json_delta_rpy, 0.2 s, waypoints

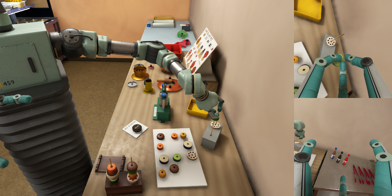R 500 -5 506, 63 77 -7, 76 -63 -14, 142, tips 0 -82 147, 71 41 147, -71 41 147. L 445 720 216, 8 64 -76, 18 75 64, 10, tips 0 14 147, 11 -6 146, -11 -6 146. Base. Camera 886 129 764, -73 38 -57, 47 88 -2

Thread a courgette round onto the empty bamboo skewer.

{"right": {"position": {"x": 0.1, "y": 0.1, "z": -0.1}, "rotation": {"roll": 0.1, "pitch": 0.0, "yaw": 0.0}}, "left": {"position": {"x": 1.0, "y": 0.3, "z": -5.0}, "grip": 0.08, "thumb": {"thumb_x": 0.0, "thumb_y": 0.3, "thumb_z": 0.1}, "index": {"index_x": 0.4, "index_y": -0.7, "index_z": 0.1}, "middle": {"middle_x": -0.5, "middle_y": -0.3, "middle_z": 0.2}}, "base": {"forward": 0.0, "left": 0.2, "turn_left": 0.0}}
